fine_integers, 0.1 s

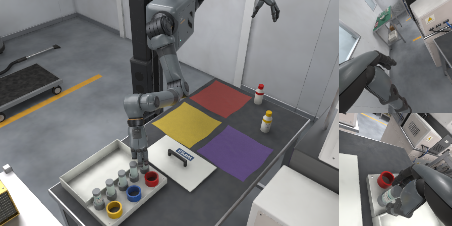R 243 -714 106, 2 3 -100, 48 -88 -2, 43, tips 16 17 123, 26 76 124, 6 77 125, -13 40 66. L 478 267 359, -1 -1 -100, -100 0 1, 96, tips 17 13 122, 29 -106 123, 6 -107 125, -18 -107 121. Base. Camera 700 -1469 1039, -32 71 -63, 91 41 0
24251,-71355,10585,-30167,-7760,-464,4310,1629,1672,12335,2621,7613,12445,560,7652,12478,-1310,4014,6623,47819,26675,35927,22130,-22173,-21,9600,1695,1266,12196,2906,-10602,12347,560,-10696,12457,-1799,-10696,12102,0,0,0

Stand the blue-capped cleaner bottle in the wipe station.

24243,-71381,10578,-30100,-7738,-304,4346,1639,1593,12336,2636,7617,12443,560,7696,12410,-1319,4013,6634,47827,26674,35950,22126,-22175,-21,9600,1695,1266,12196,2906,-10602,12347,560,-10696,12457,-1799,-10696,12102,0,-2,0
